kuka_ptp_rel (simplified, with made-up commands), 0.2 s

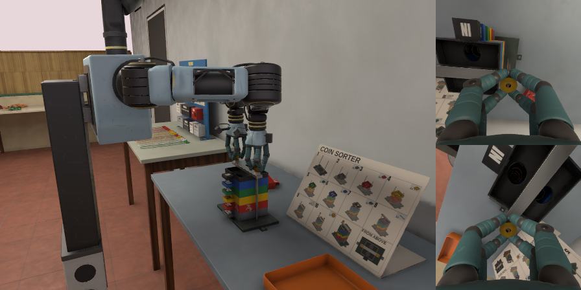R joints 90 30 -105 94 -91 75 -148, 477 -95 222, 0 0 -100, 84 54 0, 1, tips 19 -8 130, 19 9 130, -19 7 129, -19 -9 130. L joints 84 25 -97 90 -95 80 158, 482 65 222, 0 -1 -100, -5 100 -1, 1, tips 19 9 131, 19 -8 130, -19 -9 131, -19 7 130. Torso joints 879. Base. Camera -83 -973 567, 41 88 -25, 90 -43 -2

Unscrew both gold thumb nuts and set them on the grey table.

R: PTP_REL {A1 0.60, A2 -0.06, A3 -0.71, A4 0.08, A5 0.49, A6 -0.49, A7 -1.51}
R: GRIP(19.7)
R: SET_thumb({thumb_x 0.2, thumb_y -9.4, thumb_z 0.4})
R: SET_index({index_x 0.0, index_y 9.7, index_z 0.6})
R: SET_middle({middle_x 0.0, middle_y 8.8, middle_z 0.7})
R: SET_ring({ring_x 0.0, ring_y -8.7, ring_z 0.7})
L: PTP_REL {A1 1.06, A2 -0.16, A3 -1.21, A4 -0.01, A5 0.91, A6 -0.74, A7 1.78}
L: GRIP(19.5)
L: SET_thumb({thumb_x 0.1, thumb_y 8.7, thumb_z 0.5})
L: SET_index({index_x 0.0, index_y -8.8, index_z -0.2})
L: SET_middle({middle_x 0.0, middle_y -9.5, middle_z 0.6})
L: SET_ring({ring_x 0.0, ring_y 9.4, ring_z 0.6})
